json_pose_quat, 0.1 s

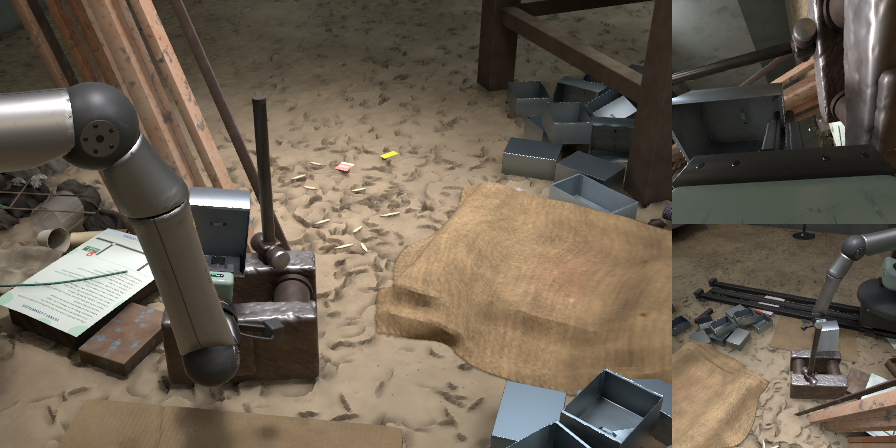R 510 -331 206, 95 32 0, -4 14 -99, 4. Base. Camera -538 -801 951, 83 22 -51, 24 -97 -2
{"arm": {"position": [0.510, -0.331, 0.206], "rotation": [0.604, -0.541, 0.454, -0.369], "gripper": 0.004}, "base": [0.000, 0.000, 0.000]}

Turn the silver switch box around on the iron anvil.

{"arm": {"rotation": [0.627, -0.491, 0.500, -0.340], "gripper": 0.000}}
